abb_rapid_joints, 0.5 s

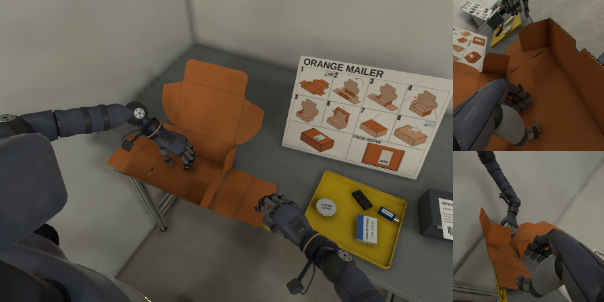R joints 37 56 -71 105 -10 22 61, 455 -75 931, 25 67 -70, 24 66 71, 39, tips 15 20 124, 21 74 126, 4 74 125, -12 74 122, -28 77 110. L joints 67 59 -89 85 116 -51 -68, 510 270 877, -2 0 -100, -22 98 0, 38, tips 15 -21 124, 21 -74 125, 5 -73 125, -13 -75 122, -28 -76 109. Torso joints 754. Base. Camera 111 -223 1675, 51 37 -78, 51 -86 -7
T_ROB_R: MoveAbsJ [37.2,56.1,-71.4,104.8,-10.3,22.1,61.0], vmax, fine, tool0;
T_ROB_R: g_MoveTo 39.2;
T_ROB_R: Set_thumb [15.1,19.9,124.2];
T_ROB_R: Set_index [21.4,74.1,125.6];
T_ROB_R: Set_middle [3.9,74.2,125.0];
T_ROB_R: Set_ring [-12.3,74.5,121.8];
T_ROB_R: Set_little [-28.0,76.8,109.6];
T_ROB_L: MoveAbsJ [66.7,58.7,-89.4,85.0,116.0,-50.7,-67.8], vmax, fine, tool0;
T_ROB_L: g_MoveTo 37.5;
T_ROB_L: Set_thumb [14.8,-20.7,123.9];
T_ROB_L: Set_index [21.1,-73.8,124.8];
T_ROB_L: Set_middle [4.5,-72.6,124.6];
T_ROB_L: Set_ring [-12.5,-74.7,122.0];
T_ROB_L: Set_little [-27.9,-75.9,109.2];
Set_torso [754.3];
Set_base [0.0,0.0,0.0];

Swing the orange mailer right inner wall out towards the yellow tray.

T_ROB_R: MoveAbsJ [32.4,46.6,-69.5,90.2,-10.2,35.1,53.9], vmax, fine, tool0;
T_ROB_R: g_MoveTo 39.0;
T_ROB_R: Set_thumb [15.2,19.8,124.2];
T_ROB_R: Set_ring [-12.3,74.7,121.8];
T_ROB_R: Set_little [-27.9,77.3,109.6];
T_ROB_L: MoveAbsJ [65.4,58.0,-89.7,83.3,116.5,-50.2,-69.1], vmax, fine, tool0;
T_ROB_L: g_MoveTo 34.9;
T_ROB_L: Set_thumb [14.8,-22.8,124.0];
T_ROB_L: Set_index [20.8,-72.4,124.8];
T_ROB_L: Set_middle [4.3,-72.6,124.9];
T_ROB_L: Set_ring [-12.5,-74.8,121.9];
T_ROB_L: Set_little [-27.9,-75.4,109.1];
Set_torso [753.5];
